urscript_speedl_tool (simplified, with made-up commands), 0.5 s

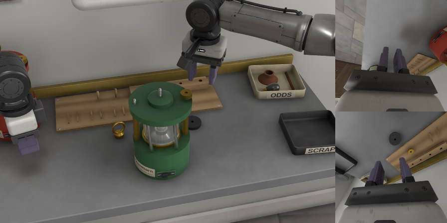R 83 635 877, 0 100 0, -95 0 32, 40. L -295 655 661, 0 100 1, -41 -1 91, 16. Base. Camera 786, 0 65 76, 100 0 0

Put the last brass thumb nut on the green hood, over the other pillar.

right: speedl(in_tool([-0.088, 0.122, 0.144, 0.00, 0.00, -1.70]), a=5)
right: rq_move(147)
left: speedl(in_tool([0.000, 0.000, 0.000, 0.00, 0.00, 0.00]), a=5)
left: rq_move(210)
set_base([0.000, 0.000, 0.000])
